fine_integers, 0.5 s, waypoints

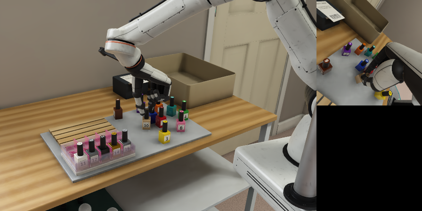R 486 345 89, 0 1 -100, 37 -93 -1, 3, tips 21 47 177, 23 82 179, 9 62 105, -14 57 94, -30 55 84. Camera -487 717 593, 83 -35 -43, -37 -93 4
48617,34536,8855,-30737,-5949,8,318,2136,4741,17689,2290,8175,17921,897,6203,10500,-1407,5738,9377,-3045,5540,8436

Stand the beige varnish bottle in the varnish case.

48482,34679,10092,-30727,-6016,29,0,2229,5770,17338,2364,7121,17531,902,6225,9821,-1404,5743,8758,-2893,5692,7835
